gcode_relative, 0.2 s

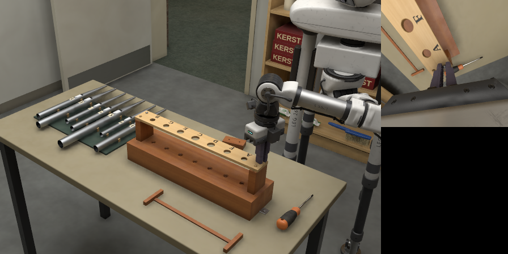R 617 -139 171, 0 0 -100, -89 46 0, 8. Base. Camera 1710 154 933, -78 -37 -51, -44 90 1

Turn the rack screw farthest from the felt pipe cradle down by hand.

G91 G1 X0.0 Y0.0 Z0.0 A0.0 B-0.1 C-24.5 S0.0
